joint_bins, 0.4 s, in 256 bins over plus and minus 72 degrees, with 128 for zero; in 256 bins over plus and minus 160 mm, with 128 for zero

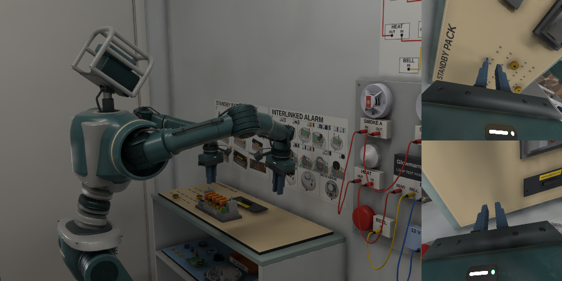R joints 112 38 -126 80 -61 67 32, 544 -231 143, 2 16 -99, 2 99 16, 16. L joints 91 38 -103 82 -87 78 -29, 529 214 80, -1 0 -100, -96 -29 1, 17. Torso joints 394. Base. Camera -473 -1561 646, 48 85 -19, 87 -50 -3

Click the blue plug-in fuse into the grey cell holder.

128 128 128 128 128 128 128 36 125 130 128 125 126 124 118 39 128 128 128 128
